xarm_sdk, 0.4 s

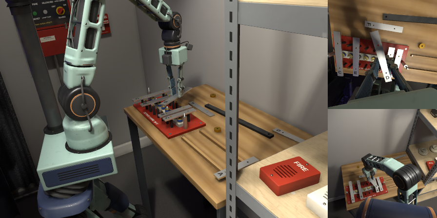R 394 212 124, 1 -1 -100, 59 -80 1, 24. Base. Camera 109 -840 577, 19 88 -44, 96 -25 -10
arm.set_servo_cartesian([393.8, 211.5, 123.7, 179.4, 0.0, 36.5])
arm.set_gripper_position(148)
base.move(0.0, 0.0, 0.0)

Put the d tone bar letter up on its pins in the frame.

arm.set_servo_cartesian([351.2, 304.1, 122.3, 179.6, 0.0, 16.5])
arm.set_gripper_position(100)
